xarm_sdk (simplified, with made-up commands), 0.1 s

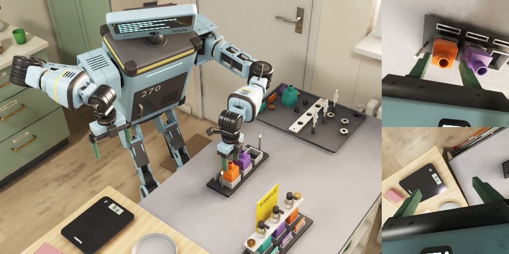R 403 -362 324, 0 0 -100, 0 100 0, 110. L 536 46 118, 0 -1 -100, -30 95 -1, 62. Base. Camera 1574 -738 1362, -67 40 -63, 55 83 -6
right.set_servo_cartesian([402.7, -362.2, 324.0, -180.0, 0.1, 180.0])
right.set_gripper_position(850)
left.set_servo_cartesian([536.2, 45.7, 117.5, -179.4, 0.0, -162.5])
left.set_gripper_position(479)
base.move(0.0, 0.0, 0.0)

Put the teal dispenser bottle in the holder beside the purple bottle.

right.set_servo_cartesian([402.5, -362.0, 324.1, -180.0, 0.1, 180.0])
left.set_servo_cartesian([522.7, 67.7, 148.2, -179.6, -0.2, -159.1])
base.move(-0.1, 0.1, 0.0)
